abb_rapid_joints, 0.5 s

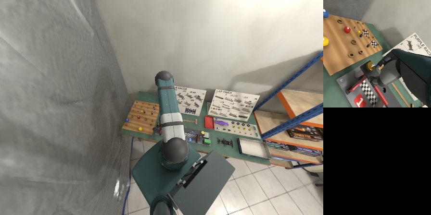R joints 33 69 131 -58 0, 364 -182 125, 0 0 -100, 83 -55 0, 17, tips 15 25 124, 15 71 125, 6 43 74. Torso joints 910. Base. Camera -2 125 1053, 45 -38 -81, -65 -76 0
MoveAbsJ [33.4,69.4,131.5,-58.0,0.2], vmax, fine, tool0;
g_MoveTo 17.0;
Set_thumb [15.4,25.0,124.3];
Set_index [14.9,71.0,125.4];
Set_middle [6.4,43.0,74.0];
Set_torso [910.0];
Set_base [0.0,0.0,0.0];

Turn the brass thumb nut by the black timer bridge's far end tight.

MoveAbsJ [27.9,67.9,127.3,-52.2,0.3], vmax, fine, tool0;
g_MoveTo 16.2;
Set_thumb [15.1,24.8,124.2];
Set_index [15.1,69.3,125.1];
Set_middle [6.3,43.1,74.2];
Set_base [-0.2,0.0,-0.1];
